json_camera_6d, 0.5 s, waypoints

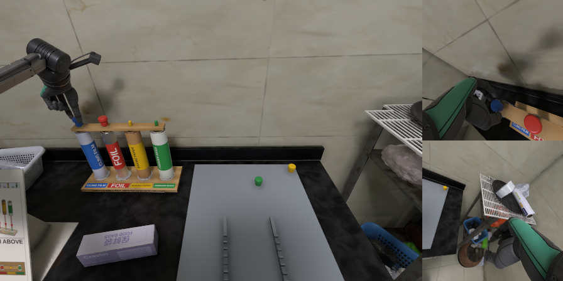R 432 117 207, 3 82 56, 55 -49 68, 11, tips 14 28 124, 15 65 125, 7 44 74, -10 41 66, -22 39 60. L -427 -77 653, 4 83 56, 72 37 -59, 33, tips 15 -23 124, 24 -71 125, 6 -71 125, -10 -40 66, -22 -39 59. Base. Head 25 30. Camera 1360, -3 -83 -56
{"right": {"position": [0.432, 0.117, 0.207], "rotation": [-0.835, -0.287, 0.470, 0.549, -0.488, 0.678], "gripper": 0.011, "thumb": [0.014, 0.028, 0.124], "index": [0.015, 0.065, 0.125], "middle": [0.007, 0.044, 0.074], "ring": [-0.010, 0.041, 0.066], "little": [-0.022, 0.039, 0.060]}, "left": {"position": [-0.427, -0.077, 0.653], "rotation": [0.690, -0.431, 0.582, 0.723, 0.366, -0.587], "gripper": 0.033, "thumb": [0.015, -0.023, 0.124], "index": [0.024, -0.071, 0.125], "middle": [0.006, -0.071, 0.125], "ring": [-0.010, -0.040, 0.066], "little": [-0.022, -0.039, 0.059]}, "base": [0.000, 0.000, 0.000], "head": [0.442, 0.524]}

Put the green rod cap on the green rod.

{"right": {"position": [0.432, 0.117, 0.207], "rotation": [-0.835, -0.287, 0.470, 0.549, -0.488, 0.678], "gripper": 0.011, "thumb": [0.014, 0.028, 0.124], "index": [0.015, 0.065, 0.126], "middle": [0.007, 0.044, 0.073], "ring": [-0.010, 0.041, 0.065], "little": [-0.021, 0.039, 0.060]}, "left": {"position": [-0.384, -0.109, 0.627], "rotation": [0.776, -0.378, 0.505, 0.630, 0.418, -0.654], "gripper": 0.035, "thumb": [0.015, -0.021, 0.124], "index": [0.024, -0.072, 0.125], "middle": [0.006, -0.072, 0.125], "ring": [-0.010, -0.040, 0.066], "little": [-0.021, -0.039, 0.059]}, "base": [0.000, 0.000, 0.000], "head": [0.442, 0.524]}
